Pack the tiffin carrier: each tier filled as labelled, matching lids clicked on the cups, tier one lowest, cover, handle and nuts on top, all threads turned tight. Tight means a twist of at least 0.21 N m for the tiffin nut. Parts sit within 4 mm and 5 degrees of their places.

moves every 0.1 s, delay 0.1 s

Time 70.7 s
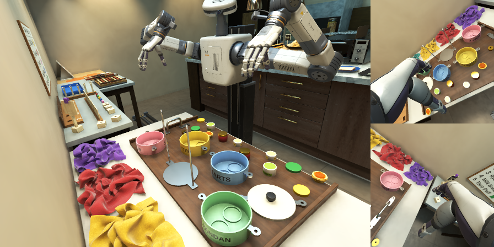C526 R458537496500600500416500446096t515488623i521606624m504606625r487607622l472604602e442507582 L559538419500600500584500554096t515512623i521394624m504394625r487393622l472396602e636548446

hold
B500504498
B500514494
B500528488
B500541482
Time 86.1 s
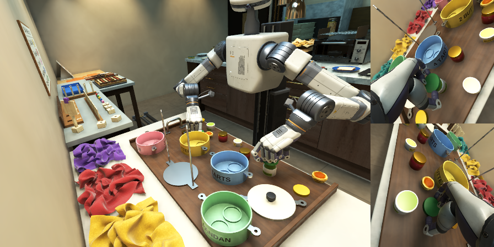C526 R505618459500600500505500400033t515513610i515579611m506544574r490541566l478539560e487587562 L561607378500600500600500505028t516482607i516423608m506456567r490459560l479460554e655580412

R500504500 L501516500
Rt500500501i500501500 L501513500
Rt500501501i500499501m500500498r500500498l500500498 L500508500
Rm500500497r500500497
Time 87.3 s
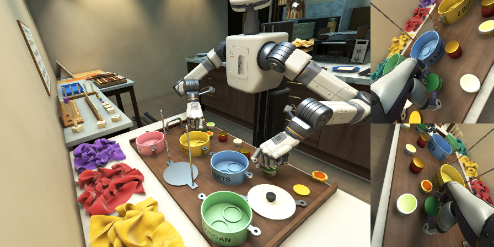C526 R507612460500600500505500400028t516517607i516577608m506544568r490541560l479541555e486586562 L561613378500600500600500505028t516482607i516423608m506456567r490459560l479460554e656582414

R537485518
R530491514
R516497508501500500500
R506499503
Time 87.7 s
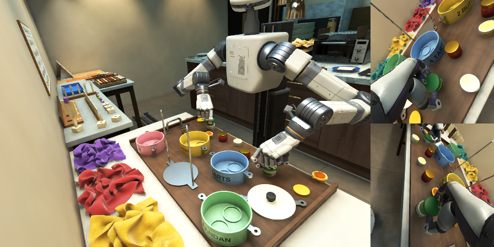C526 R520607467500600500505500400028t516517607i516577608m506544568r490541560l479541555e486586562 L561613378500600500600500505028t516482607i516423608m506456567r490459560l479460554e656582414

hold
hold
R500507500 Lt500499500i500502500
R500514500 Lt499500500i500501500
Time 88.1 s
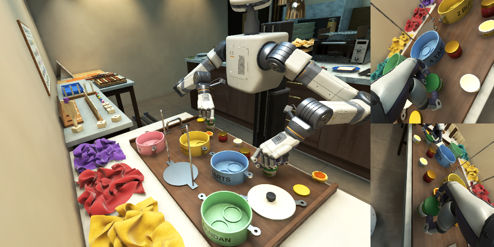C526 R521607467500600500505500400028t516517607i516577608m506544568r490541560l479541555e486586562 L561613378500600500600500505028t516482607i516423608m506456567r490459560l479460554e656582414

R500517500 Lt500502501i500498502
R499513500 L500499500t499504502i499496504
R500507500 L500493499i499497504
R500503500 L500487499t499503502
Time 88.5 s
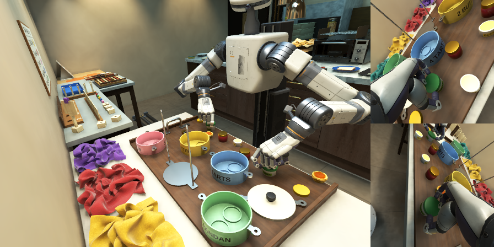C526 R521612467500600501505501400028t516517607i516577608m506544568r490541560l479541555e488589563 L561612378500600500600500505032t516485608i515419611m506456567r490459560l479460554e656582414

L500489499t500502502i500501500m500500504r500500502l500500502
Lm500500505l500500503
L500499500t500500501m500500506
Lr500500502
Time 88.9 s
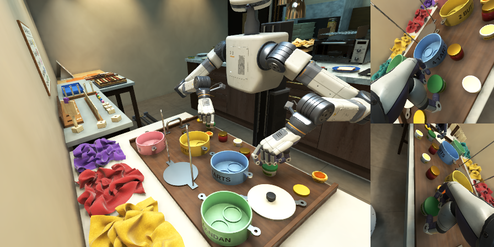C526 R521613467500600500505500400028t516517607i516577608m506544568r490541560l479541555e488589564 L561609378500600500600500505035t516487610i515419612m506457571r490459562l478460557e655581413

Lr500500502l500500502
Rt500502500i500498500 Lt502489496i502511496m500500501r500501503l501501502
Rt500499500i500499500 Lt502488496
Rt500498500i500502501
Rt499496503i499504504 Lt501492498i501506499r500500501
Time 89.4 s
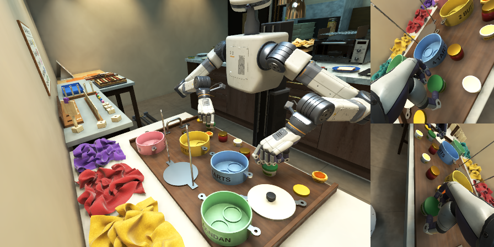C526 R521613467500600500505500400029t516517607i516577608m506544568r490541560l479541555e488589564 L561609378500600500600500505022t517480608i517428609m506457574r490460565l479461559e655581413

Lt499501500i500501500
Rt499497503i499502502m500500501r500500501l500500501 Lt499504499i500502499m500500498r500500498l500500498
Rm500500503r500500502l500499502 Lt499500500i500502500m500500501r499500500l500500501
Rm500500505r500498503l500498503 Lt500497500m500500501r500500501l500500501
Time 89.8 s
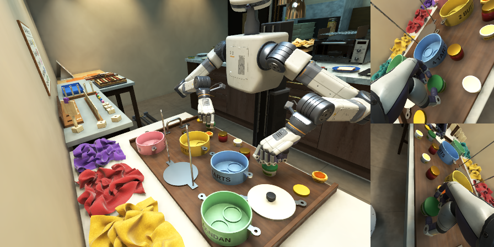C526 R521613467500600500505500400035t515513610i515581612m506544568r490541560l479541555e488589564 L561609378500600500600500505017t517476606i517432608m506457574r490460566l479461559e655581413

Rr500499503l501499503 Lt501496500r500500501l500500501
Rt500501500m500500503r500499503 Lt501500500
Rm500500502l500500502 Lt501499499i501503499m500500498r500500498l500500498
Rr500500502 Lt500498500i500501500m500499500r500499500l501500500
